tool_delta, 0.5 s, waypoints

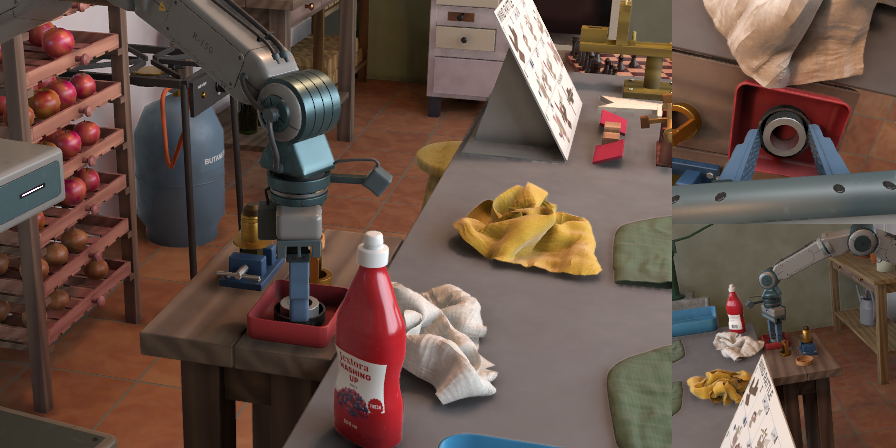R -32 535 1148, 1 100 0, 3 0 -100, 50. Camera 565, 1 36 93, 100 -2 0

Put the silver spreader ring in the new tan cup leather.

R500500498500500500484
